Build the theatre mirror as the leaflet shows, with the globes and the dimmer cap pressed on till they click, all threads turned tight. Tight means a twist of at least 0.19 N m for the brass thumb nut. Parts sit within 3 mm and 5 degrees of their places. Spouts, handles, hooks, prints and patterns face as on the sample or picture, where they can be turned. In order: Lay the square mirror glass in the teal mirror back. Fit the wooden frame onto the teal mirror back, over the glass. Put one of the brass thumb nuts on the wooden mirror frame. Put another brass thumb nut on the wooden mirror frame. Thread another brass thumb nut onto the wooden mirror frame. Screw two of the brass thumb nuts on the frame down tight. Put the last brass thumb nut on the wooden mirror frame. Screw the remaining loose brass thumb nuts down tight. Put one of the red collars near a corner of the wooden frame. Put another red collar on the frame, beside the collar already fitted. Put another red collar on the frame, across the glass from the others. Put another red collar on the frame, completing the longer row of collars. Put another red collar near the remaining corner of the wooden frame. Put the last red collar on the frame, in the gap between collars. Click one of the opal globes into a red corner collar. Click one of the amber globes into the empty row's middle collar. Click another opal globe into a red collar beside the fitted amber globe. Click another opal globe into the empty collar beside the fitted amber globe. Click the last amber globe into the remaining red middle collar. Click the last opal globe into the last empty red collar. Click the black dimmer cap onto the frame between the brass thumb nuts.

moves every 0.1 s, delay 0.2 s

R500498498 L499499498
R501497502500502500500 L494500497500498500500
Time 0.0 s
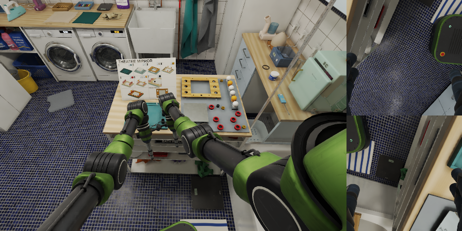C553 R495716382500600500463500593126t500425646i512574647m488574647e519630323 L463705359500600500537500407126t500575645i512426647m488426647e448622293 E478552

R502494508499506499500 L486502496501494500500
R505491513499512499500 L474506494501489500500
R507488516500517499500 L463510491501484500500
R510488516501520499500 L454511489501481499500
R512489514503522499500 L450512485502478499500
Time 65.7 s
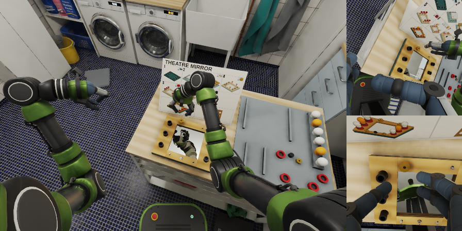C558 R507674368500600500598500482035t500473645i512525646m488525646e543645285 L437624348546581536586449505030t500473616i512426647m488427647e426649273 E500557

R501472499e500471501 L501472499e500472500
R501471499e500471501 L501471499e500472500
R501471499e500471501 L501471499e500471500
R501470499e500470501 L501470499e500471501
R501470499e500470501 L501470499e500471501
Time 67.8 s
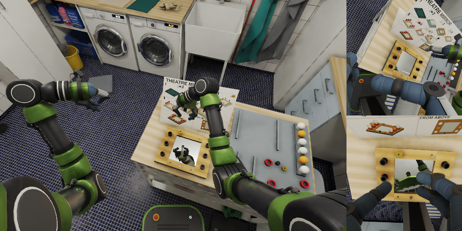C558 R513679363500600500599500483035t500473645i512525646m488525646e545648280 L438626348547581536586448505030t500473616i512426647m488427647e427650272 E500557

R553522452
R553522452500501499500
R553523451
R553523451499502499500
R553522451499503499500
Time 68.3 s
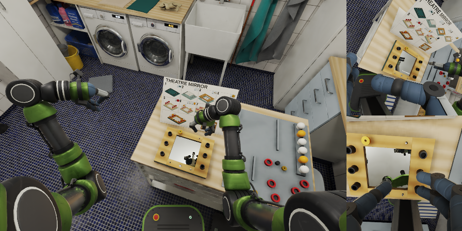C558 R536689344500600501598500483035t500473645i512525646m488525646e552655256 L437626348546581536586448505030t500473616i512426647m488427647e426650272 E500557

R553522451499504499500
R552522452500506499500
R552523452500507499500
R552523452500508499500
R553523452499508499500
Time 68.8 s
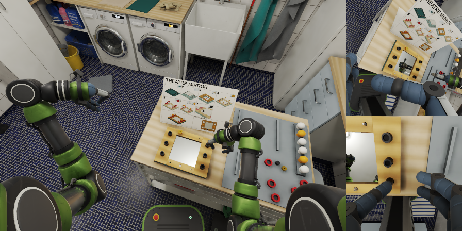C558 R557698325501600500597499477035t500473645i512525646m488525646e551655238 L437626348546581536586449505030t500473616i512426647m488427647e426650273 E500557

R553522452499509499500
R553522452499510498500
R553523452499511498500
R553523451499512498500
R553523451499513499500
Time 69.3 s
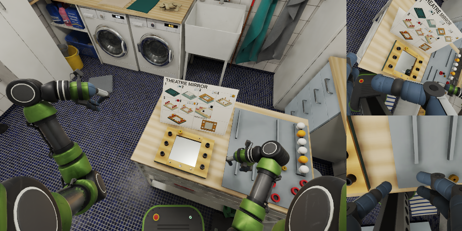C558 R578707306501600500594499465035t500473645i512525646m488525646e542654231 L437626348546581536586449505030t500473616i512426647m488427647e426650273 E500557

R552524452499513499500
R548529456499512499500
R542534463500511499500
R529536473
R518532484499504499500
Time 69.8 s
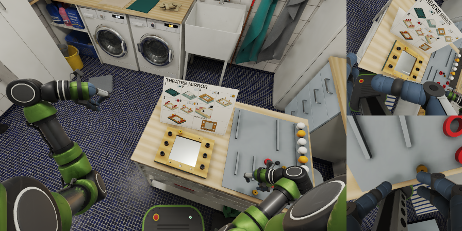C558 R596716290502600499587498451035t500473645i512525646m488525646e538654234 L437626348546581536586449505030t500473616i512426647m488427647e426650273 E500557

R508522493499502499500
hold
R501504499
hold
hold
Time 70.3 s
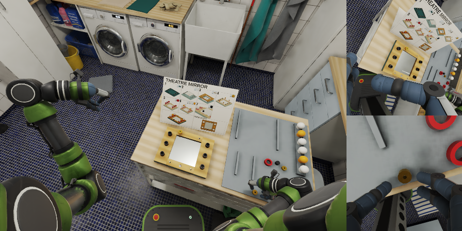C558 R601726285502600499584497446035t500473645i512525646m488525646e540654238 L437626348546581536586449505030t500473616i512426647m488427647e426650273 E500557

hold
R500500499
hold
R499501499
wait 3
R500508499
R499516499
R499522499
